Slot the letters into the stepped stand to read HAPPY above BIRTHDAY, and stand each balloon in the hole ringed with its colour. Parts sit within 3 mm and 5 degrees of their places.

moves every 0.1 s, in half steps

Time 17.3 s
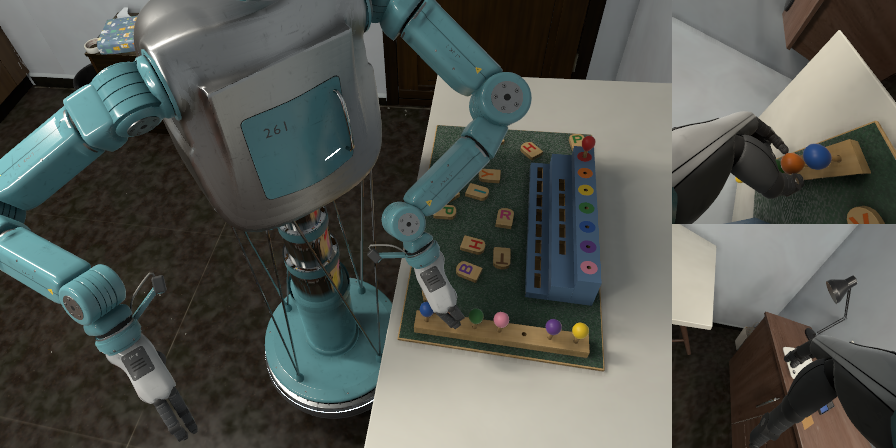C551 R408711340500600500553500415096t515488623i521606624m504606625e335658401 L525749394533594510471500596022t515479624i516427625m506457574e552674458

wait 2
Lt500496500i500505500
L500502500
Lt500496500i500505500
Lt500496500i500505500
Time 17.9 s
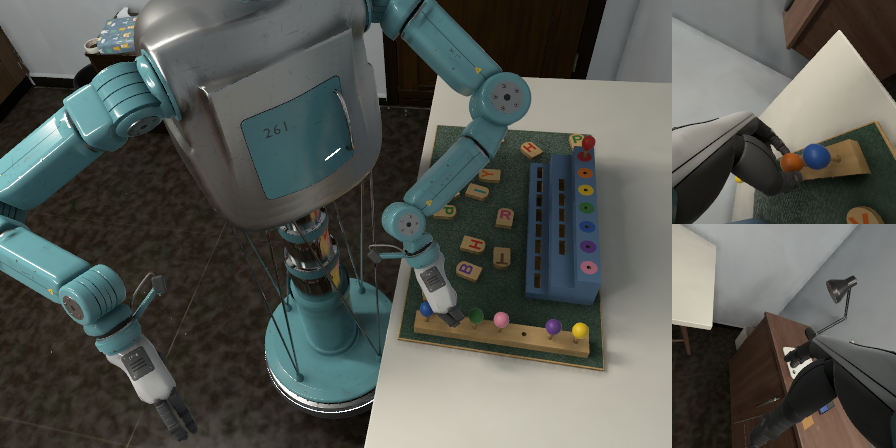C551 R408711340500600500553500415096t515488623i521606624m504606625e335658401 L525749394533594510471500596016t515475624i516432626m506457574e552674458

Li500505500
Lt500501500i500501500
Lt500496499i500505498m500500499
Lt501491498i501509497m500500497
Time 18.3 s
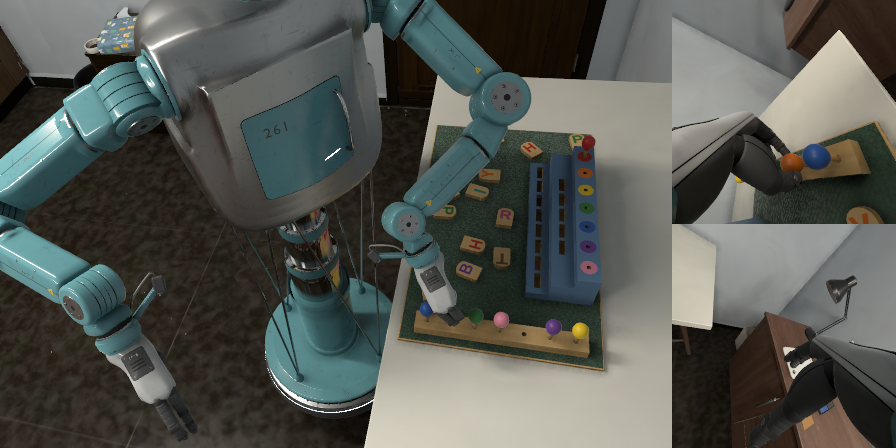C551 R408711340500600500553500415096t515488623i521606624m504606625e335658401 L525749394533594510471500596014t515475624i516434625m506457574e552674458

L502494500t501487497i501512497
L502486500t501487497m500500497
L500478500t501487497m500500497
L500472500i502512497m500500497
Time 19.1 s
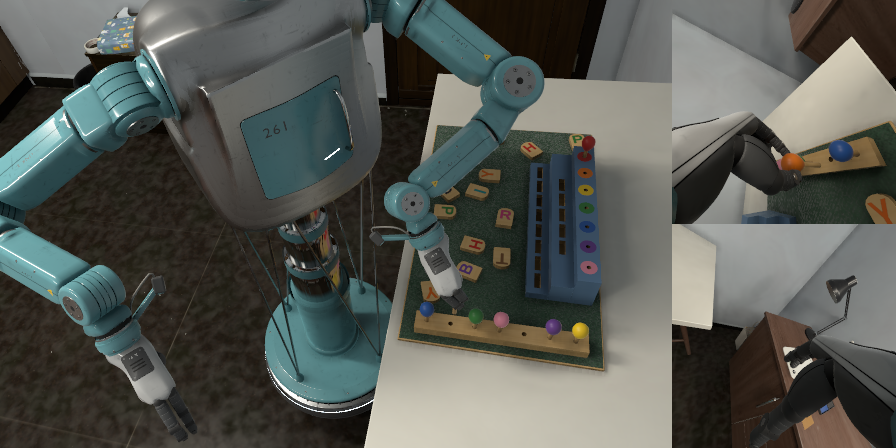C551 R408711340500600500553500415096t515488623i521606624m504606625e335658401 L529737398533594511469500595012t516473624i516435625m507456566e558668460

L579462571500488500500e561466575
L588470580500488500500e559462590
L590476584500488500500m500499498e554460600
L590478584500488500500
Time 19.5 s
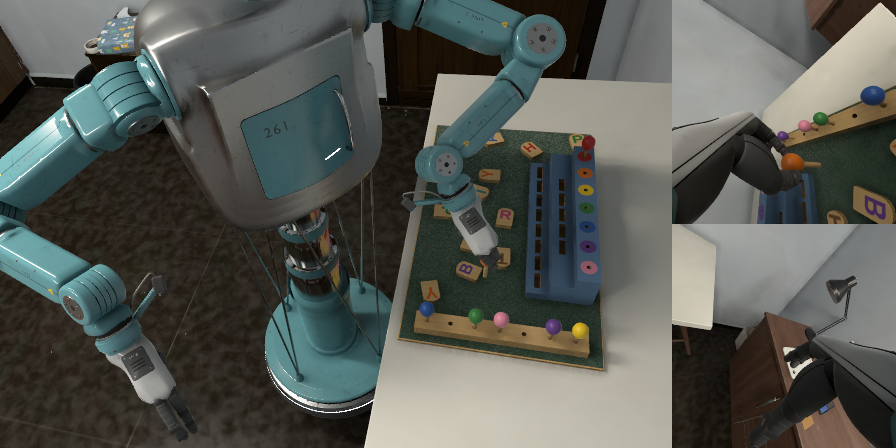C551 R408711340500600500553500415096t515488623i521606624m504606625e335658401 L546731415532594513461500592013t516473624i516435625m507456564e569661478

L590482584502490500500
L592482583502490500500
L592484585500490500500
L592486585500490500500
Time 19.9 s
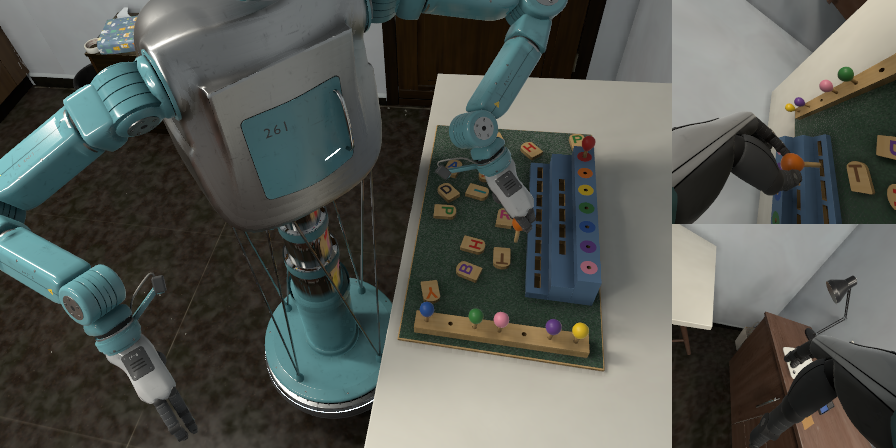C551 R408711340500600500553500415096t515488623i521606624m504606625e335658401 L565727432530594515455500589013t516473624i516435625m507455563e574652502

L592488585500490500500
L592490585500490500500
L592490585500490498500
L592490585500492498500
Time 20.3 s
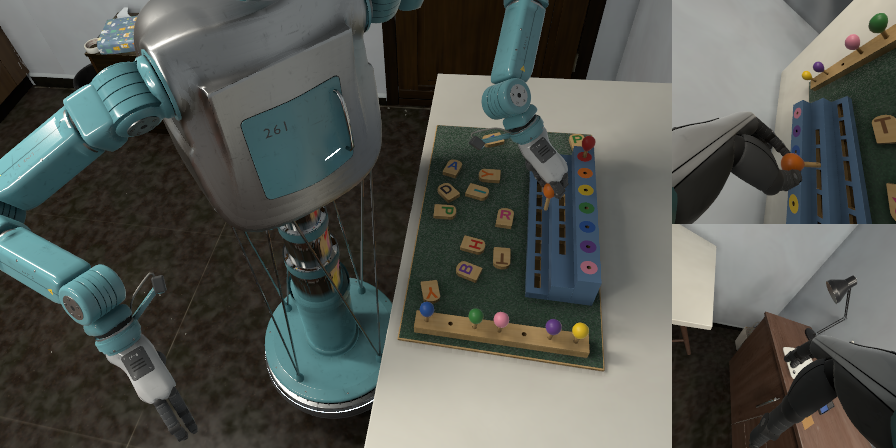C551 R408711340500600500553500415096t515488623i521606624m504606625e335658401 L584725450530594517449500586013t516473624i516435625m507455563e571643523

L592492585500490500500
L592496585500490500500
L588500582500490500500
L583504577500490500500
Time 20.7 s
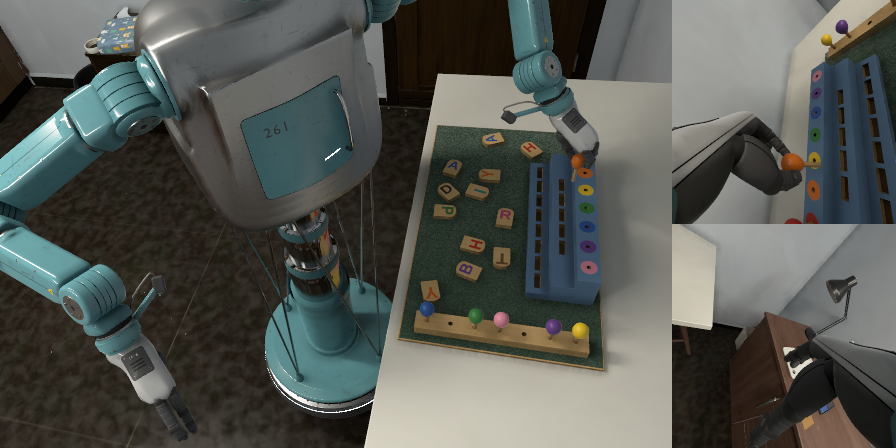C551 R408711340500600500553500415096t515488623i521606624m504606625e335658401 L602724468528594519443500582013t516473624i516435625m507455563e566635536

L565508559500492500500
L545514540500494500500
L523510521
hold
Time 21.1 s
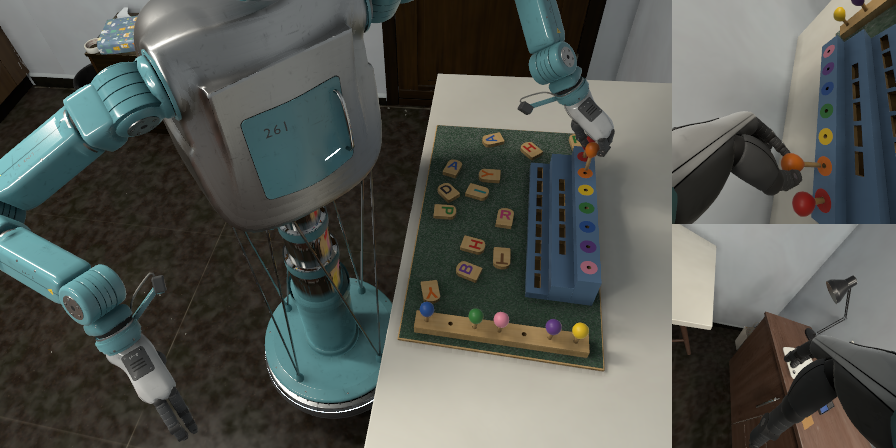C551 R408711340500600500553500415096t515488623i521606624m504606625e335658401 L610726476527594520440500580013t516473624i516435625m507455563e564634538

L500500500
hold
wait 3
L500502500
L498506500502500498500
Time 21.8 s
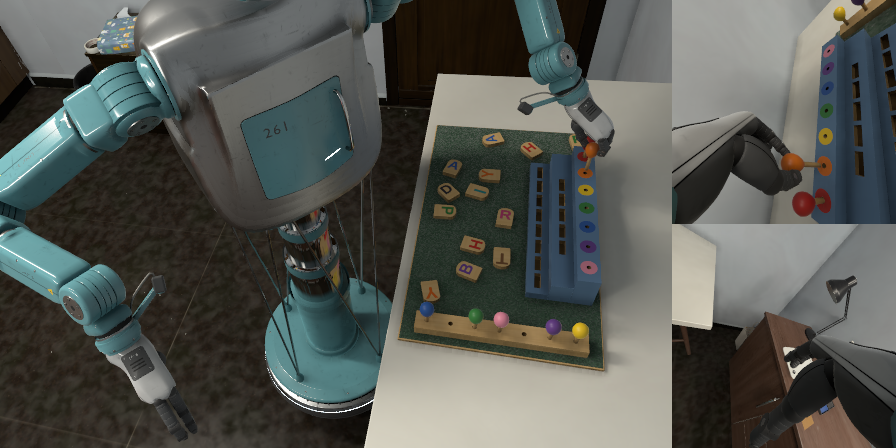C551 R408711340500600500553500415096t515488623i521606624m504606625e335658401 L610726476527594520440500580013t516473624i516435625m507455563e564634538

L498512500
L498512498
L500512500
L498512500
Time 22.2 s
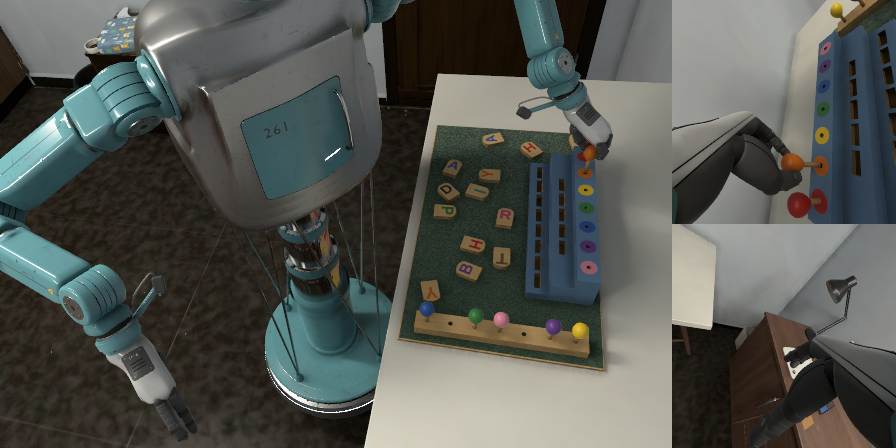C551 R408711340500600500553500415096t515488623i521606624m504606625e335658401 L610729475528594521440500580013t516473624i516435625m507455563e565635537

L500512500
L500512500
L500512500
L500512500
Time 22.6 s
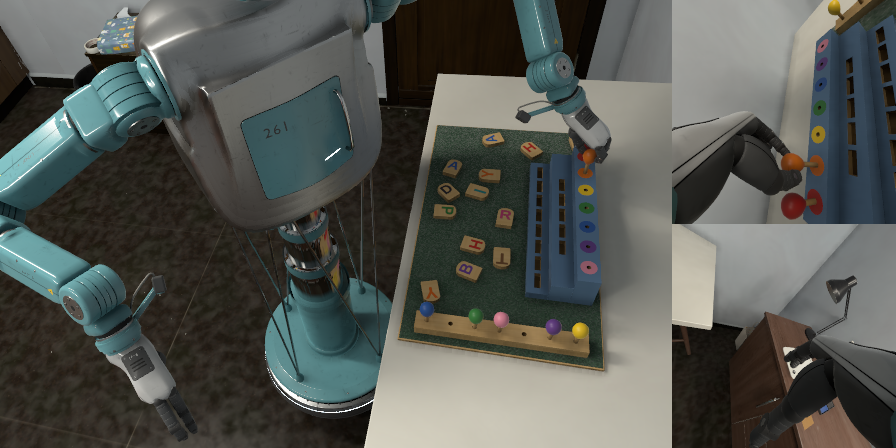C551 R408711340500600500553500415096t515488623i521606624m504606625e335658401 L610731475528594521440500580013t516473624i516435625m507455563e566636536

L500512500
L500510500
L500506500t500487497
hold
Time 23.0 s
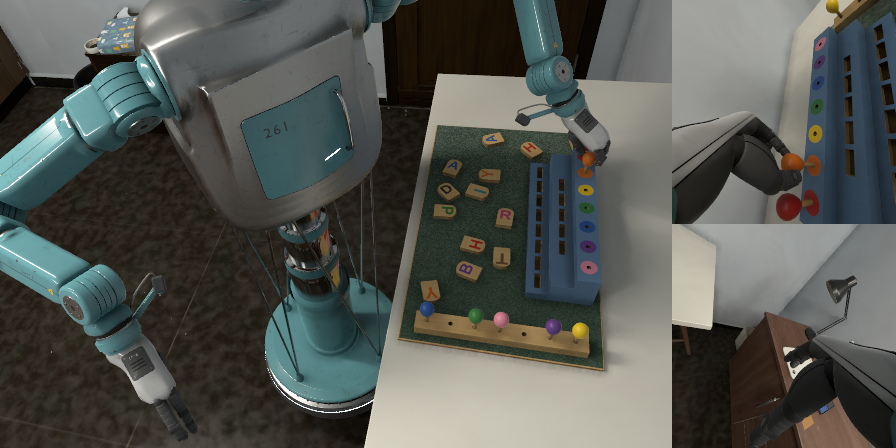C551 R408711340500600500553500415096t515488623i521606624m504606625e335658401 L610733475528594521440500580013t515473624i516435625m507455563e566637535

hold
Lt500489497i501511497
L500502500t500495499i500505499
Lt501500500i501500500
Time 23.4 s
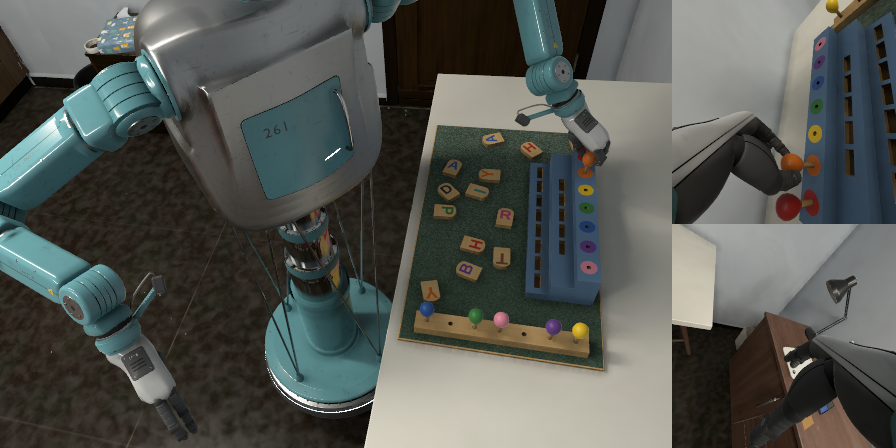C551 R408711340500600500553500415096t515488623i521606624m504606625e335658401 L610733475528594521440500580013t515473624i515434626m507455563e566637535

L500498500t500501500i500499500
L500480500t500502500i500498500
L499462496t500502500i500498500
L490456468500504500500t500504500i500496500
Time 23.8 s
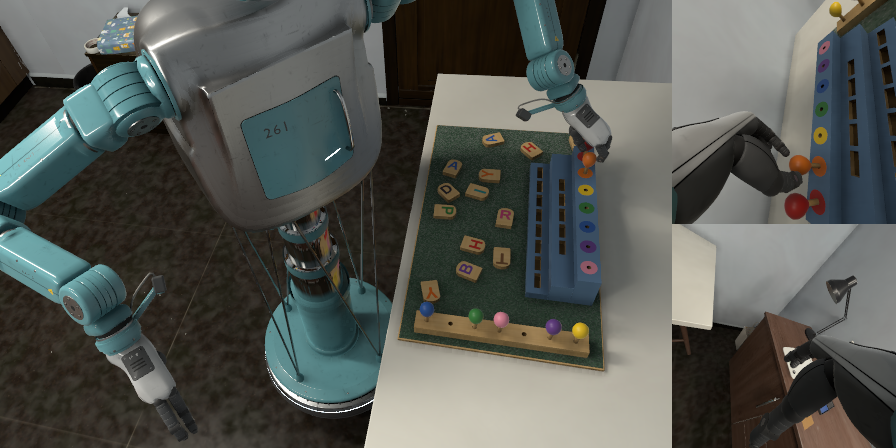C551 R408711340500600500553500415096t515488623i521606624m504606625e335658401 L609728474528594521440500580017t515476624i515432626m507455563e565635536

L480462435500510500500t500504500i500495500m500501505
L472478406500514500500m500502507
L470494391500514500500m500502507
L467506385500512500500m500500506
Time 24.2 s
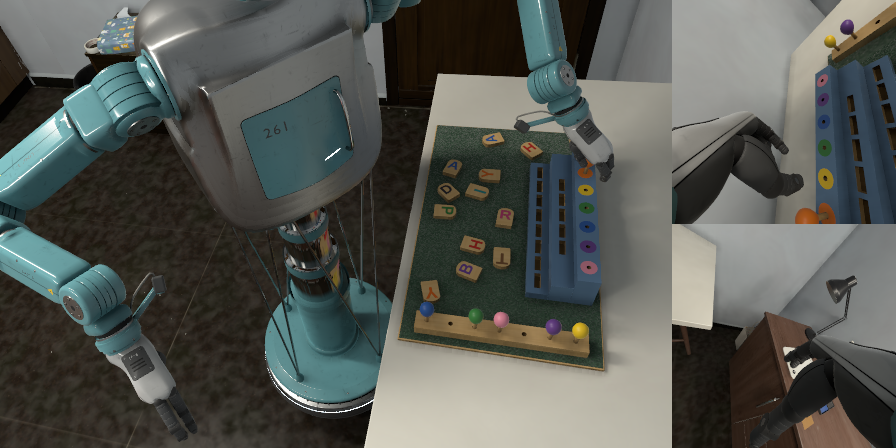C551 R408711340500600500553500415096t515488623i521606624m504606625e335658401 L604725455530594518448500585021t515479624i515427626m507458570e569639530

L465510384500512500500
L465512384500512500500m500499503
L467514385500510500500e518536408
L467516385498510500500e513532403
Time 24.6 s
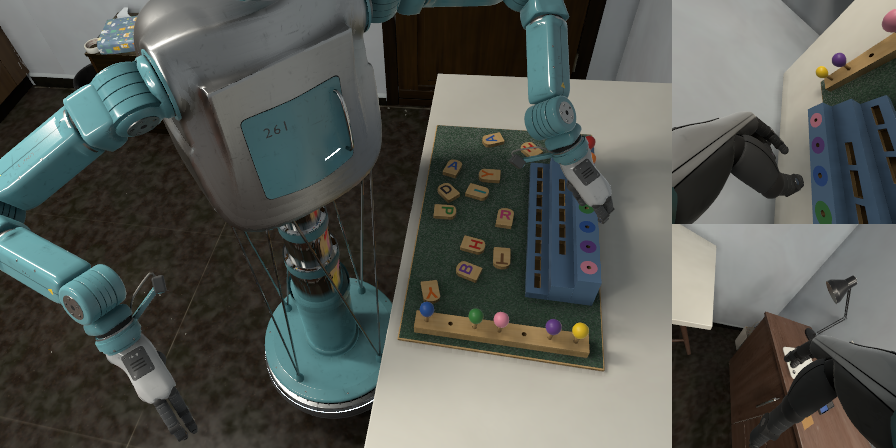C551 R408711340500600500553500415096t515488623i521606624m504606625e335658401 L597727431531594516455500589022t515479624i515427626m507457574e574647512

L466518387498510500500
L466520389500512500500
L466520387500512500500
L466522387498512500500
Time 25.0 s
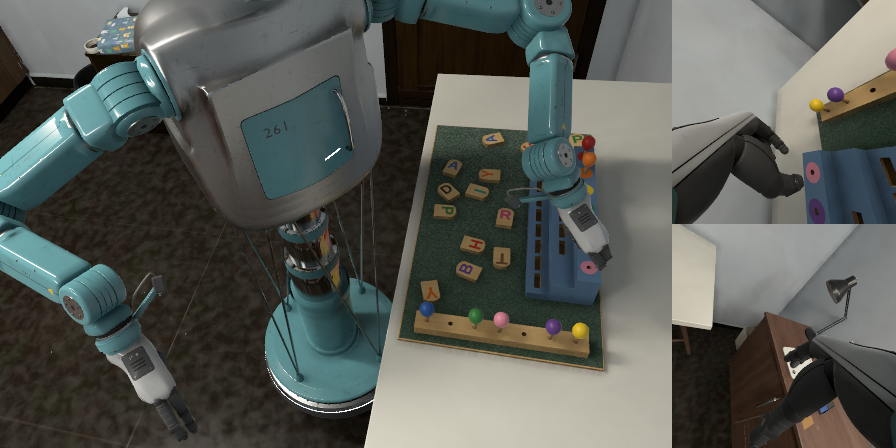C551 R408711340500600500553500415096t515488623i521606624m504606625e335658401 L591732407532594514462500592022t515479624i515427626m507457574e574654492

L466526389498510500500
L468530393500510500500
L471532401500512500500e462522406
L478530424498510500500
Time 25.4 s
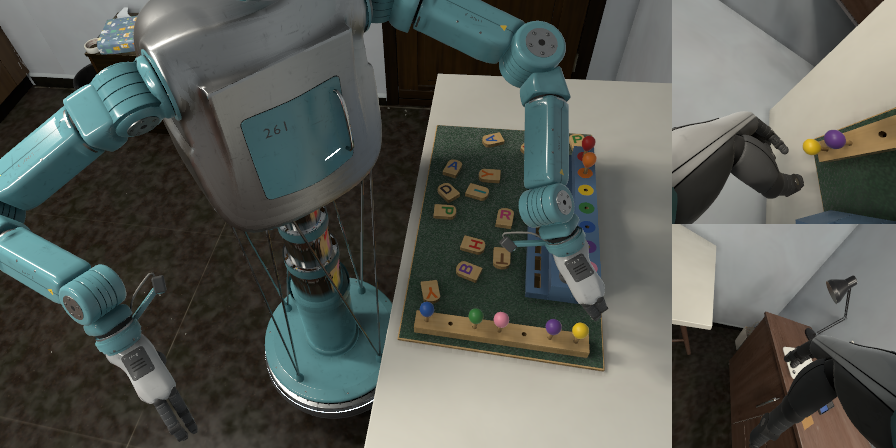C551 R408711340500600500553500415096t515488623i521606624m504606625e335658401 L585738385533594511469499595022t515479624i515427626m507457574e567660471

L484528450498506500500
L493518477
L497506492
hold
hold
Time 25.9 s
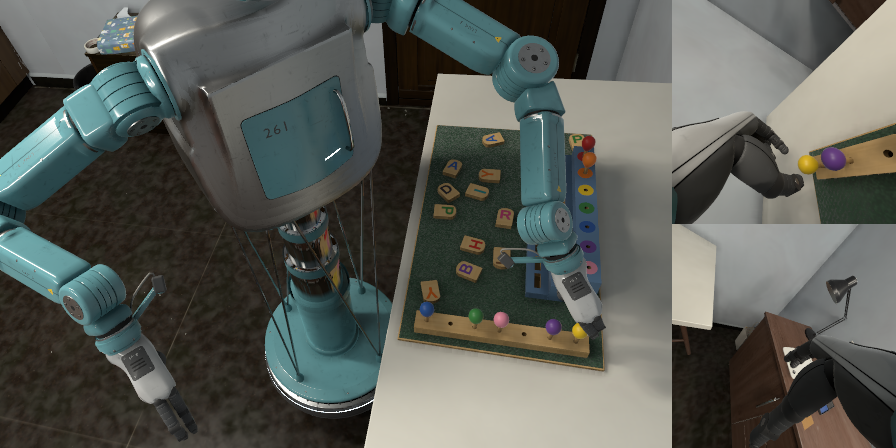C551 R408711340500600500553500415096t515488623i521606624m504606625e335658401 L583741381533594510471500596022t515479624i515427626m507457574e563663464

hold
hold
hold
L502502502
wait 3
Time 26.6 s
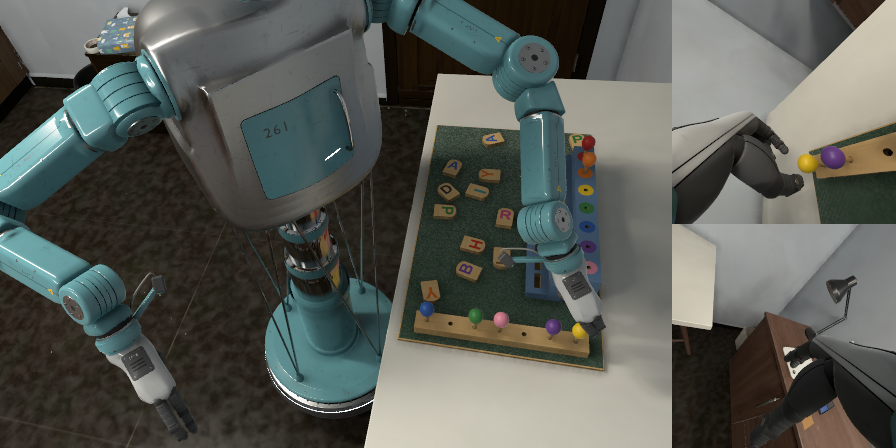C551 R408711340500600500553500415096t515488623i521606624m504606625e335658401 L584741381533594510471500596022t515479624i515427626m507457574e563663465

L500516500
L500534500500502500500
L498540500
L500534500
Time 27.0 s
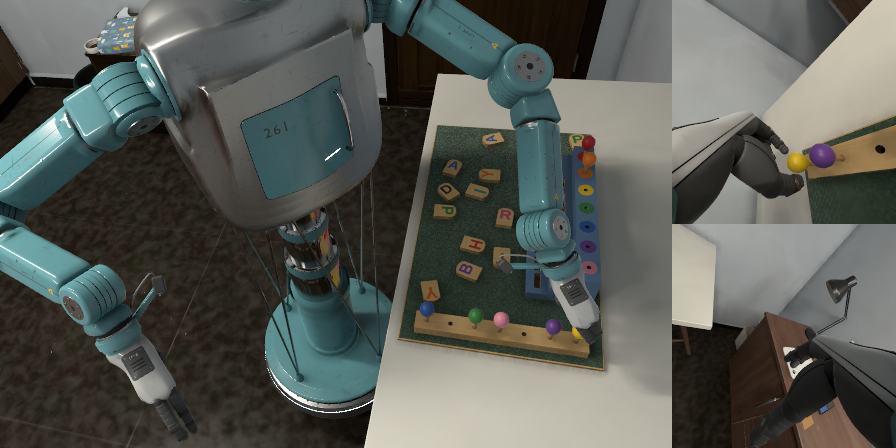C551 R408711340500600500553500415096t515488623i521606624m504606625e335658401 L583747381533594510472500596022t515479624i515427626m507457574e561666464

L500520498
L500508500
hold
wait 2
L500502500t500495500i500506500
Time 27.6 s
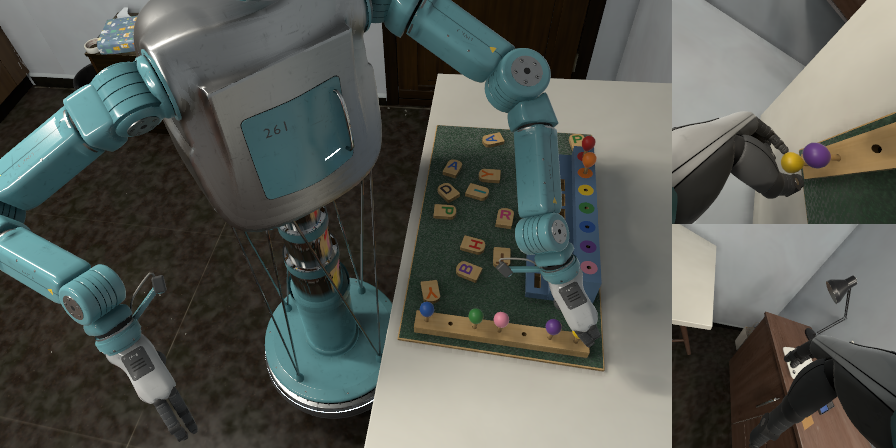C551 R408711340500600500553500415096t515488623i521606624m504606625e335658401 L584749381533594510471500596022t515479624i515427626m507457574e560667463

hold
Li500507499
Lt500496500i500507499
Lt500496500i500506500
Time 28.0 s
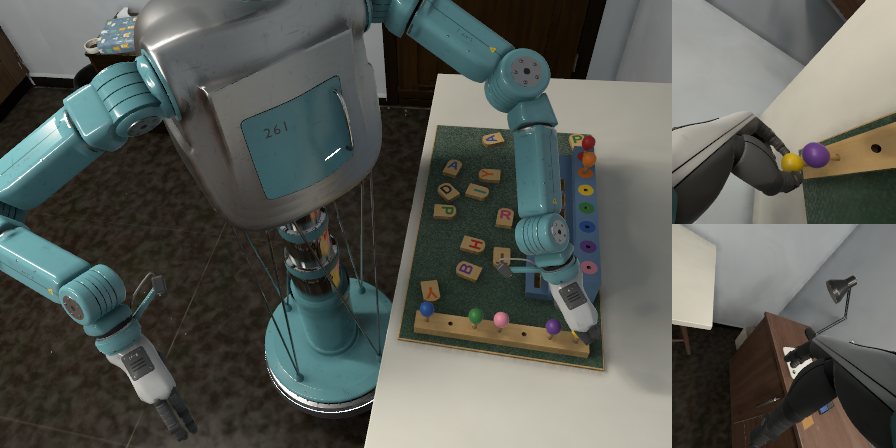C551 R408711340500600500553500415096t515488623i521606624m504606625e335658401 L584749381533594510471500596015t515475624i515434625m507457574e560667463

Lt500496499i500504499
Lt501491498i501508498m500500497
Lt501487496i502512496
L500496500m500500497
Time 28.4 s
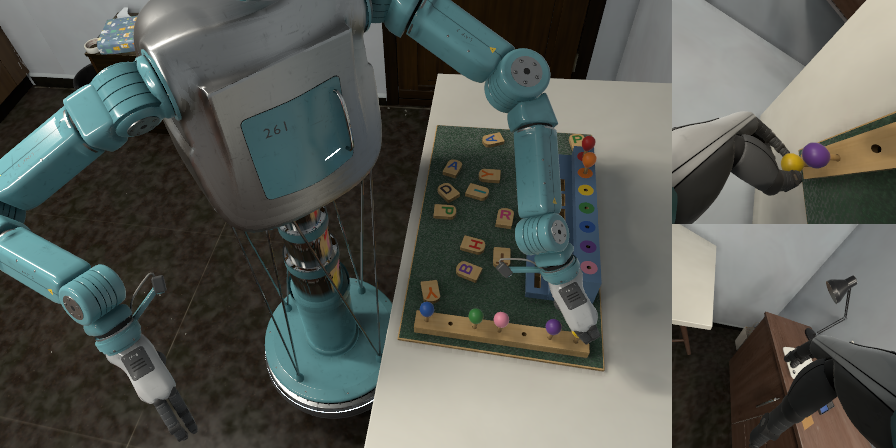C551 R408711340500600500553500415096t515488623i521606624m504606625e335658401 L584749381533594510472500596013t515473624i515435625m507456572e560667463

L500488500t501486497i502514496m500500497
L500478500m500500497
L500470500m500500497
L502460500
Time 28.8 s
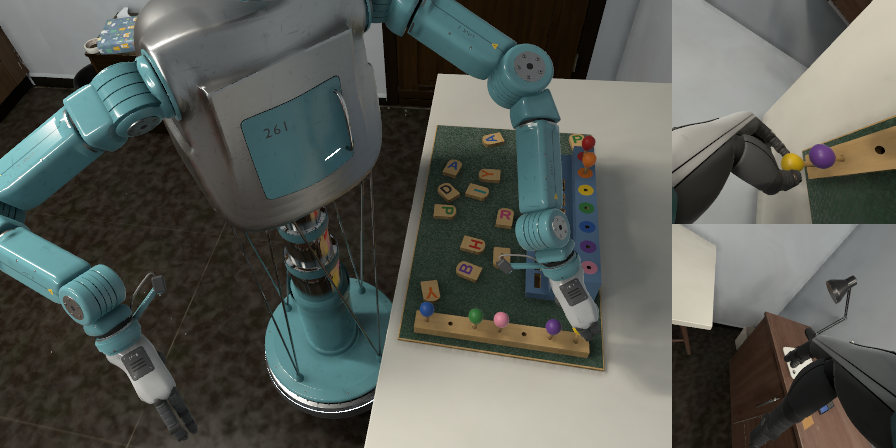C551 R408711340500600500553500415096t515488623i521606624m504606625e335658401 L583745381533594510472500596012t515473624i515435625m507456568e562665464

L502450502m500500497
L507436525503504492500e534458533
L513426552504508484500m500500497
L524430582506508483500
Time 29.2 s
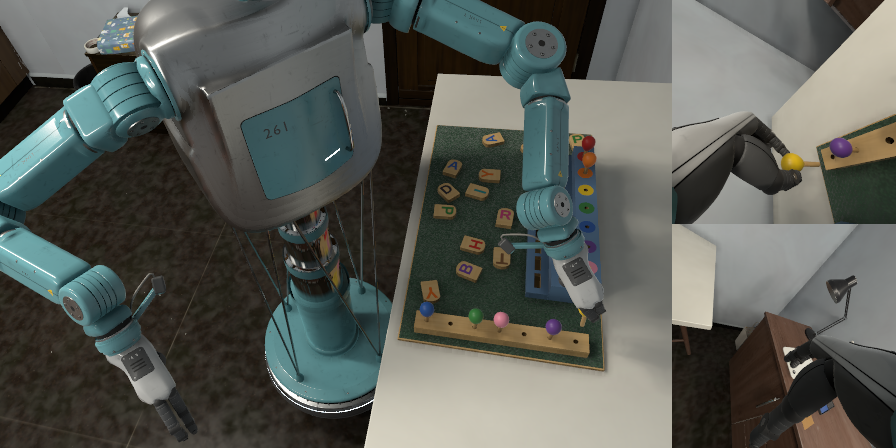C551 R408711340500600500553500415096t515488623i521606624m504606625e335658401 L585733386538592510474500597012t515473624i515435625m507456565e568658471

L529444603506506483500m500499498
L534456613508504487500
L535466616507502491500
L535472618507500495500
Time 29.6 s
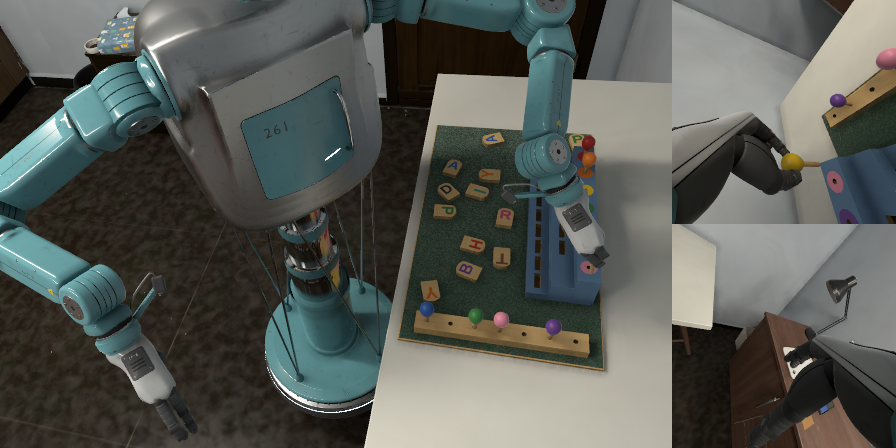C551 R408711340500600500553500415096t515488623i521606624m504606625e335658401 L591722408547587512477499597013t515473624i515435625m507455563e575651492

L537478620506498499500
L537482620504496503500
L539488620501496506500
L538496622499496510500
